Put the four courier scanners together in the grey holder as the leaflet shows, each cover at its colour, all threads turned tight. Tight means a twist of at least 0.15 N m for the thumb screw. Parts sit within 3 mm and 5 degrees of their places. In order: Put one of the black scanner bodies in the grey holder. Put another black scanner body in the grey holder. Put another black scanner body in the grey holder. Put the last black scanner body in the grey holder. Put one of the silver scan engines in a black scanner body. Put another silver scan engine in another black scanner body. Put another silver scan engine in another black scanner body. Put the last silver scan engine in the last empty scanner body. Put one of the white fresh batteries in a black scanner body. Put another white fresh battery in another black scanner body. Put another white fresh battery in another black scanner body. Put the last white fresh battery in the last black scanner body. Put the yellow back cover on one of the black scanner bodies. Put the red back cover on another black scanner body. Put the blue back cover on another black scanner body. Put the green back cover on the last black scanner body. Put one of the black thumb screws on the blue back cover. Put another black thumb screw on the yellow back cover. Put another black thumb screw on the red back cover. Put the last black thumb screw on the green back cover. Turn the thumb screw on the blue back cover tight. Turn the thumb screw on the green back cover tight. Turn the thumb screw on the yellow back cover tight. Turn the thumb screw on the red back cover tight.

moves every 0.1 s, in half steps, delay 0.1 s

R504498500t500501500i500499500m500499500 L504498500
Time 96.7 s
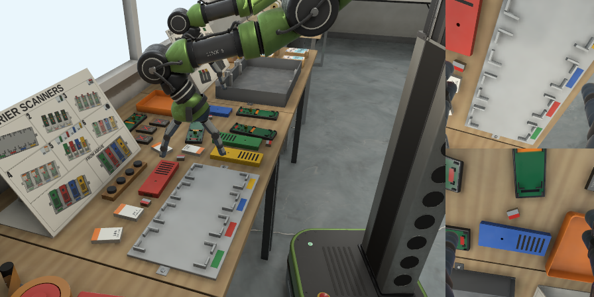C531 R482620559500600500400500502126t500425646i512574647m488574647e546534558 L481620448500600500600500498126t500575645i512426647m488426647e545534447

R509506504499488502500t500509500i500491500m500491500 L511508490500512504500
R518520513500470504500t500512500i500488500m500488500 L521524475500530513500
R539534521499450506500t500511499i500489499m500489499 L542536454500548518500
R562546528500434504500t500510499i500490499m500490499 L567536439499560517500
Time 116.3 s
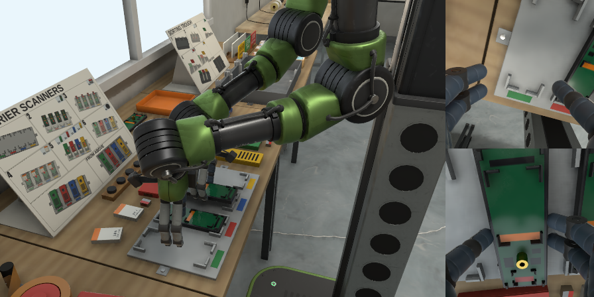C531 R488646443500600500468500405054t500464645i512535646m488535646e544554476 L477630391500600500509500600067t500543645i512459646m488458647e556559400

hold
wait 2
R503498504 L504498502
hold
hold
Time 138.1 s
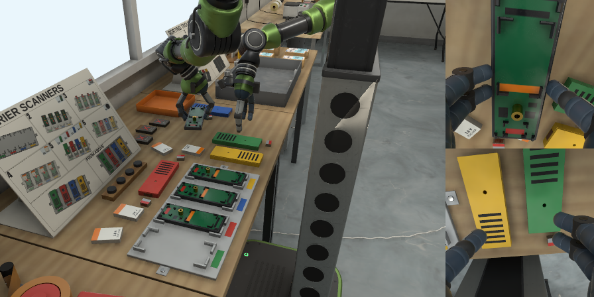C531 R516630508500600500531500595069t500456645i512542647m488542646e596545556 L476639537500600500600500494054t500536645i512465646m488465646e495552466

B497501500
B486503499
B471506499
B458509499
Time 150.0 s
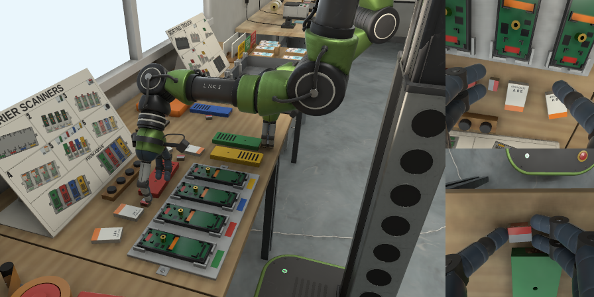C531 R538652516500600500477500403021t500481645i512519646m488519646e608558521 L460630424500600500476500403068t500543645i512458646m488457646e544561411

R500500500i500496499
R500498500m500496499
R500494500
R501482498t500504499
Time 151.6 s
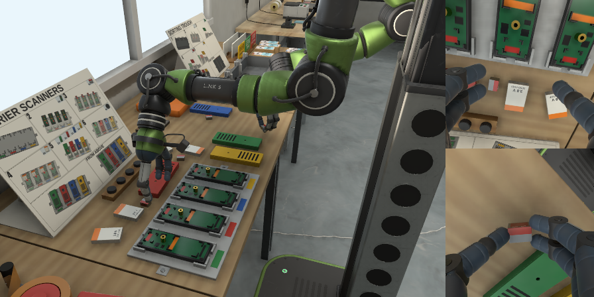C531 R536646533500600500550500413020t500481645i512518646m488518647e622553510 L460630424500600500476500403068t500543645i512458646m488457646e544561411

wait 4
R501500498
hold
hold
hold
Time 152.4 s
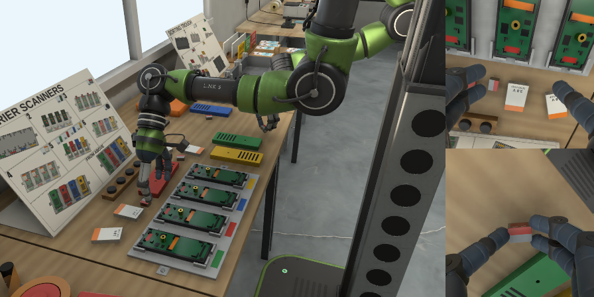C531 R536647533500600500552500415020t500481645i512518646m488518647e622553509 L460630424500600500476500403068t500543645i512458646m488457646e544561411

R500508500
R500518500
R502526501
R503528499
R503520499
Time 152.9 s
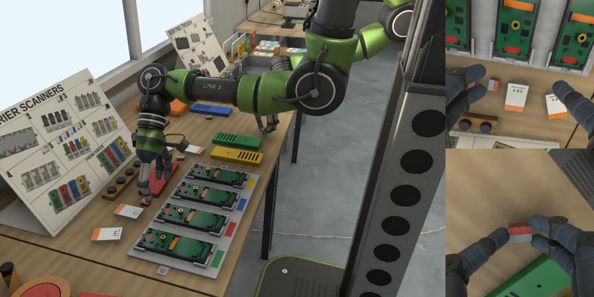C531 R536650533500600500552500415020t500481645i512518646m488518647e621554509 L460630424500600500476500403068t500543645i512458646m488457646e544561411

R501512498
hold
hold
hold
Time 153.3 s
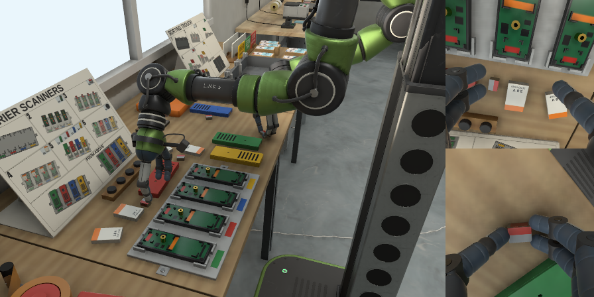C531 R536652533500600500552500415020t500481645i512518646m488518646e620554510 L460630424500600500476500403068t500543645i512458646m488457646e544561411

R502500501500502500500t500502499i500498499m500498499
Rt500501500i500500501m500500501
Rt500498500i500502500m500502500
Rt500497500i500503500m500503500
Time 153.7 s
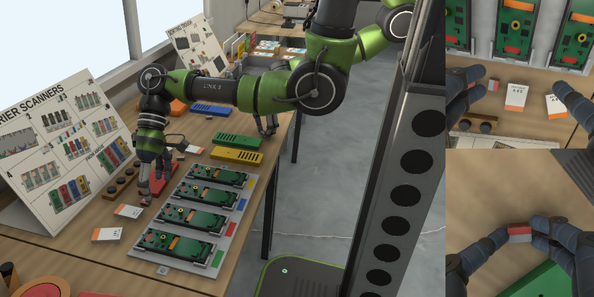C531 R536652534500600500551500414021t500480645i512518647m488519647e620554510 L460630424500600500476500403068t500543645i512458646m488457646e544561411

Rt500496500i500504500m500504500
Rt500494500i500507500m500507500
Rt500493500i500508500m500508500
R501496498t500494500i500507500m500507500
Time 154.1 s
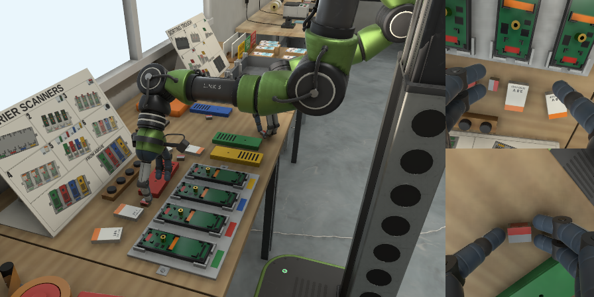C531 R536652534500600500551500414031t500475645i512523646m488523646e620554510 L460630424500600500476500403068t500543645i512458646m488457646e544561411

R501484498t500498500i500505500m500506500
R501468498500502500500i500501500m500501500
R502452501500518500500t500501500i500499500m500499500
R502442501500538500500i500498500m500498500
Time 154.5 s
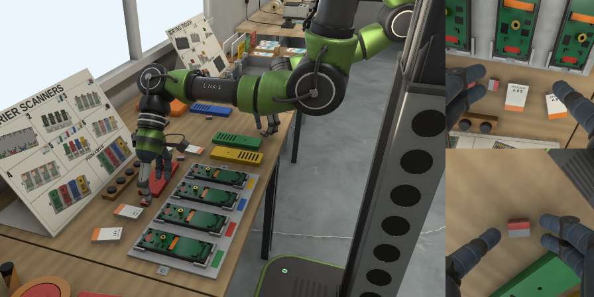C531 R536649533500600500550500414040t500472645i512528646m488529646e621554510 L460630424500600500476500403068t500543645i512458646m488457646e544561411

R503448499500562500500m500498500
R501460498500580500500
R500478500501590498500
R498490499501592498500
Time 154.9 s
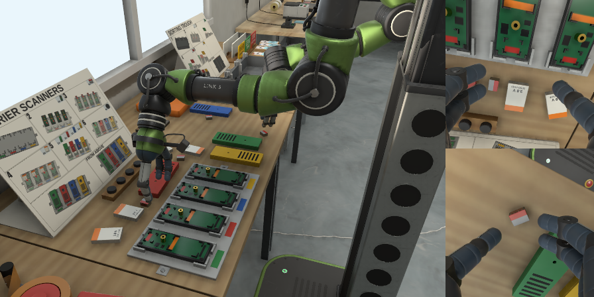C531 R536640533499600500513500401038t500472645i512527646m488527646e621554512 L460630424500600500476500403068t500543645i512458646m488457646e544561411

R501498498499594497500
R500500500498594499500
R500506500500594500500
R500512500501592498500
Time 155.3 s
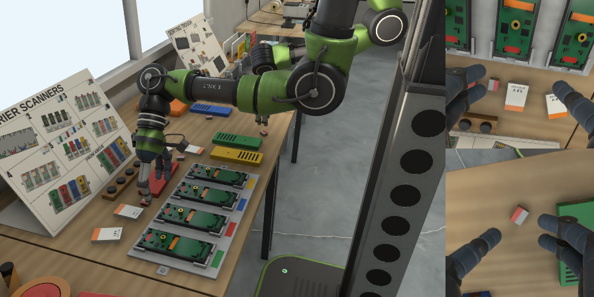C531 R536640533499600500455499411037t500472645i512527646m488526646e612557512 L460630424500600500476500403068t500543645i512458646m488457646e544561411

R503518499501582498500
R503520499499566497500
R503514499498544499500
R502508501498526499500
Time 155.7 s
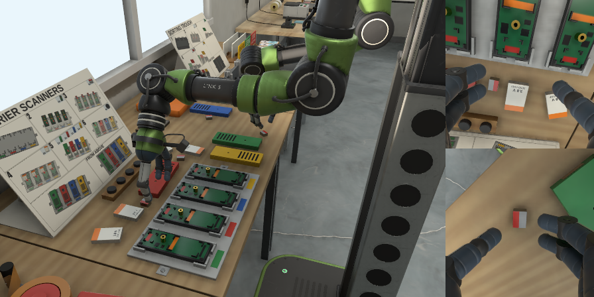C531 R536643533500600500417500445037t500472645i512527646m488526646e602559511 L460630424500600500476500403068t500543645i512458646m488457646e544561411

R503502499
hold
hold
hold
R502502501t500504500i500496500m500496500 Lt500491500i500509500m500509500
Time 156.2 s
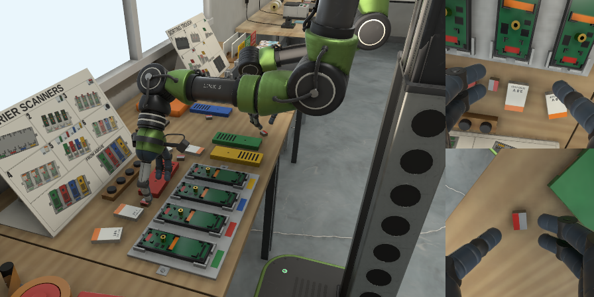C531 R536644533500600500414500449037t500472645i512527646m488526646e601560511 L460630424500600500476500403068t500543645i512458646m488457646e544561411

R501506503502502501500 Lt500488500i500512500m500512500
R501512503t500504500i500496500m500496500 Lt500488500i500512500m500512500
R499518502i500499500m500499500 L502498501500498500500t500488500i500512500m500512500
R500532500t500505499i500497499m500497499 Lt500493500i500507500m500508500
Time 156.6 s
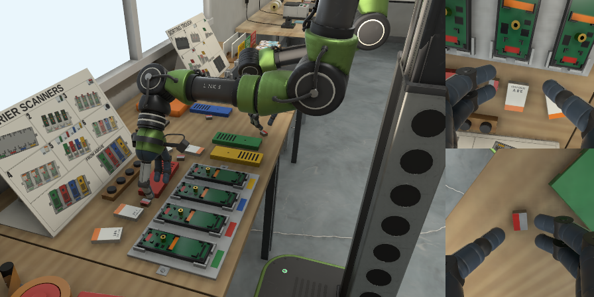C531 R536646534500600501414500449029t500477645i512523646m488522646e600560511 L460630424500600500476500403042t500529645i512471647m488471646e544561411

R500544500t500501500i500499500m500499500 L503500499500500500500t500496499i500503499m500503499
R503538499t500503499i500497500m500497500 L503500499t500497500i500503500m500502500
R503522499t500500501i500501500m500501500 Lt500499500i500501500
Rt500504500i500498500m500498500 Lt500496499i500503500m500503500
